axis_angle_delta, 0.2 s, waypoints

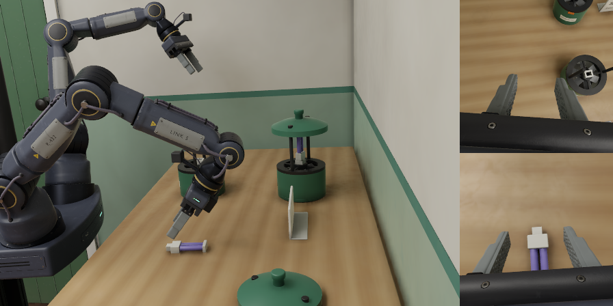R 451 -252 64, -61 5 -79, 8 100 0, 66. L 481 327 364, 53 -22 -82, -38 -92 0, 46. Camera 617 -1289 526, -2 96 -27, 100 0 -8

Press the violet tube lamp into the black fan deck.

right position: 0.0 -0.1 -2.2; rotation: -0.09 -0.95 0.29 0.1
left position: 0.0 0.0 0.0
